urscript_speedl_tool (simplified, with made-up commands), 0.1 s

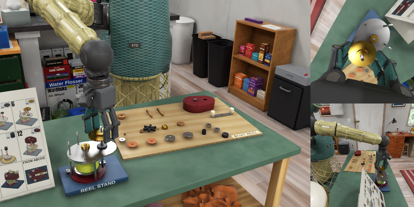R -152 476 822, -1 100 0, -76 0 65, 70. Camera 631, 1 42 91, 100 -2 0

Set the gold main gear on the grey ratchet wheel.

speedl(in_tool([-0.002, 0.001, 0.021, 0.00, 0.00, 0.00]), a=5)
rq_move(116)
